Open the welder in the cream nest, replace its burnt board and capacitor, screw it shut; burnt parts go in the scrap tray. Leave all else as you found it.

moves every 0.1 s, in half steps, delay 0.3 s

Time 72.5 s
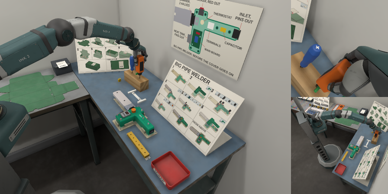C537 R491630514501600501564499577036t515520624i521573625m504570625e420555423

Rt500496500i500505500m500505500
Rt500485499i500517500m500515499
Rt500487499i500514500m500515499
Rt500492500i500506500m500511500
Rt500499500m500504500
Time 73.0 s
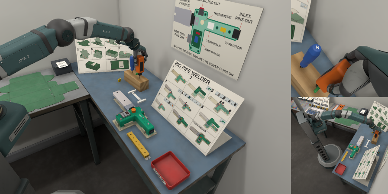C537 R491630514501600502564498577043t515517624i521577625m504573626e420555423

hold
hold
hold
R500468498
R498434496
R488412485
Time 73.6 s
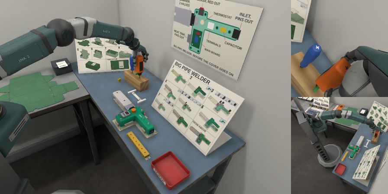C537 R491630514501600501564499577067t515506624i521587625m504588625e420555423

R475416470
R454444444
R438480422
R434500408
R442510403498502500500
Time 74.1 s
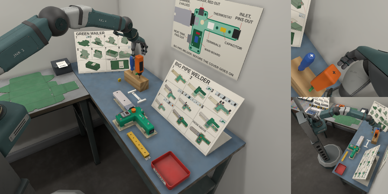C537 R488615511501600502564498577067t515506624i521587625m504588625e417542419

R462526401496504500500
R486540401496506500500
R510552402496510500500
R527558405496510500500
R535560408496512498500
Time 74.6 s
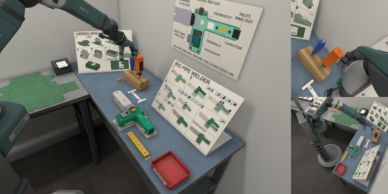C537 R474614487502600502565498576067t515506624i521587625m504588625e408517405

R537560410496512498500
R537560408496512498500
R537560408496512498500
R537560408496512498500
R537560406496512498500
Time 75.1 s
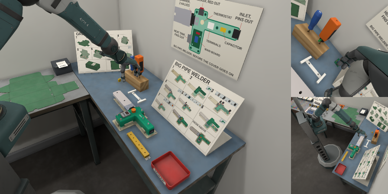C537 R480629463503600499572499569067t515506624i521587625m504588625e412516399

R535560406496512496500
R535558410498514496500
R531548425498512498500
R522538441498508498500
R513520467498504498500
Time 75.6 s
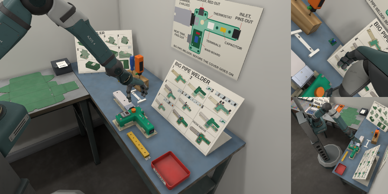C537 R489645439504600495580500561067t515506624i521587625m504588625e422521394

hold
hold
R502500498
hold
hold
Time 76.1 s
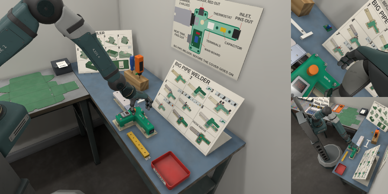C537 R494653427505600493583500555067t515506624i521587625m504588625e428525391

R500516500
R500534500
R500540500
R500538498
R500532498
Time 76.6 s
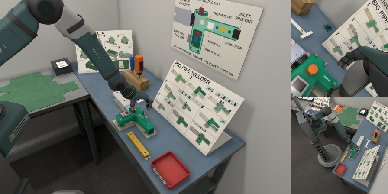C537 R494654427505600493583500555067t515506624i521587625m504588625e429526391

R500530500
R500518502
hold
hold
hold
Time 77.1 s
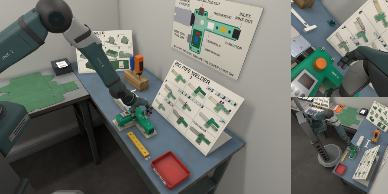C537 R494663427505600493583500555067t515506624i521587625m504588625e433533393

Rt500506500i500495500m500495500
hold
Rt500506500i500495500m500495500
Rt500505500i500495500m500495500
Rt500505500i500495500m500495500
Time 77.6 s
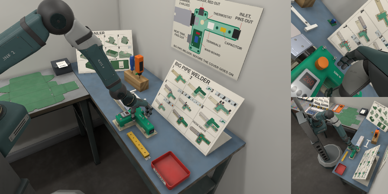C537 R494664427505600493583500555062t515508624i521585625m504585625e433534393

Ri500495500m500495500
Rt500504500i500495500m500495500
Rt500504500i500495500m500495500
Ri500495500m500495500
Rt500503500i500495500m500495500
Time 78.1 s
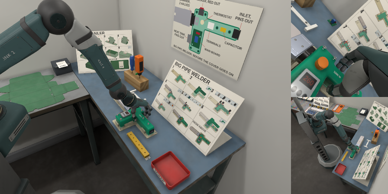C537 R494664427505600493583500555047t515516624i521577625m504578625e433534393

Rt500504500i500495500m500495500
Ri500495500m500495500
Rt500499500i500499500m499500500
Rt500506499i500495499m500498499
Rt501514497i500491497m500496498
Rt501519496i500488497m500494498
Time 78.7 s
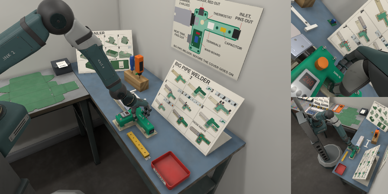C537 R494664427505600493583500555035t516520624i521570626m504570626e433534393

Rt501517496
Rt501518496i500488497m500493498
hold
hold
hold
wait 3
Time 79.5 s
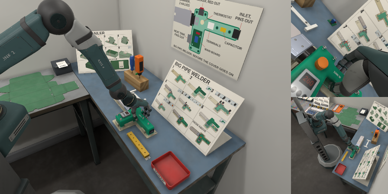C537 R494664427505600493583500555033t515522624i521569625m504570625e433534393

hold
hold
hold
hold
hold
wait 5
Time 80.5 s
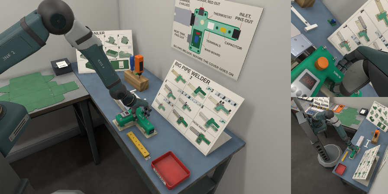C537 R494664427505600493583500555033t515521624i521569625m504570625e433534393

hold
hold
R500496500
R500492500
R500490498
R500490498
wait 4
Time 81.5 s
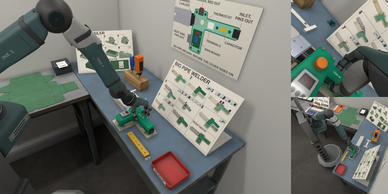C537 R494663427505600493583500555033t516521624i521569625m504569625e432532392

hold
hold
hold
hold
hold
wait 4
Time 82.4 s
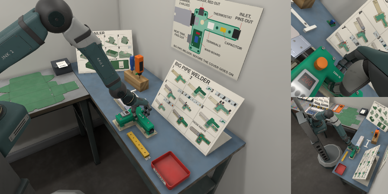C537 R494663427505600493583500555033t516521624i521569625m504569625e432532392

hold
hold
hold
hold
hold
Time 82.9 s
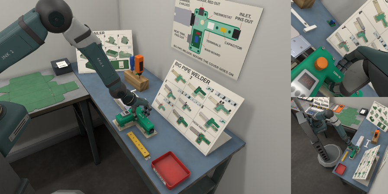C537 R494663427505600493583500555033t516521624i521569625m504569625e432532392

hold
hold
hold
R498486500
R498474500
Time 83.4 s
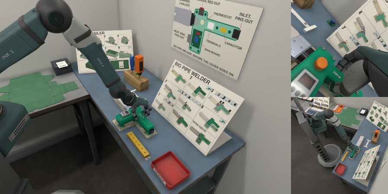C537 R494663427505600493583500555033t516521624i521569625m504569625e432532392

R500460500
R500454502
R500452502
R498458500
R500474500
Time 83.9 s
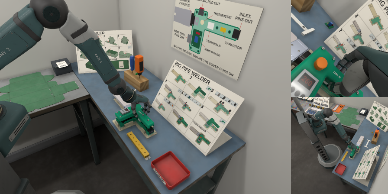C537 R494657427505600493583499555033t516521624i521569625m504569625e431529391

hold
hold
Ri499488497m501494499
hold
hold
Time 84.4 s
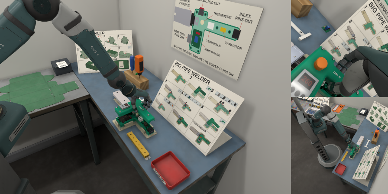C537 R494650427505600493583500555033t516521624i521569625m504569625e427523390

hold
R483498528500494502500
R465498556500488502500
R452498579500482500500
R445500590500478500500
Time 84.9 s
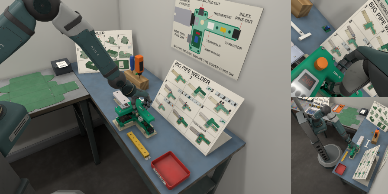C537 R494650427505600493583500555033t516521624i521569625m505569625e427523390

R441500596500478500500
R441498596500478500500
R440498599500478500500
R438500599500478500500
R440500599502480500500
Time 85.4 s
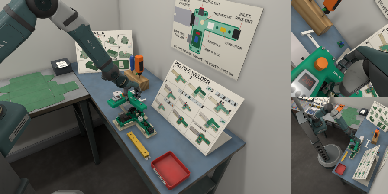C537 R479650451506600494571500571033t516521624i521569625m505569625e420524401

R440498599502480500500
R440498599500480502500
R437498597500480502500
R438498599502482500500
R437498597502482500500
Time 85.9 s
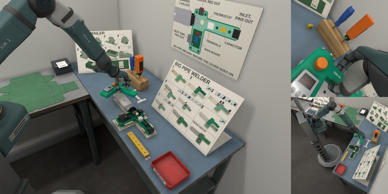C537 R466650473507600495557500582033t516521624i521569625m505569625e414526410

R439498597500482500500
R439502595500482500500
R444520586502484500500
R453542571502488500500
R472562543
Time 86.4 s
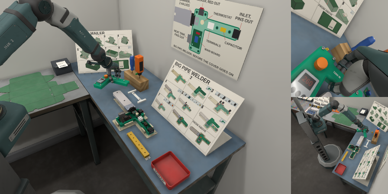C537 R451650498508600496543500590033t516521624i521569625m505569625e407532420

R490570517
R496566500
R498556498500500500500
R498540500
R500526500
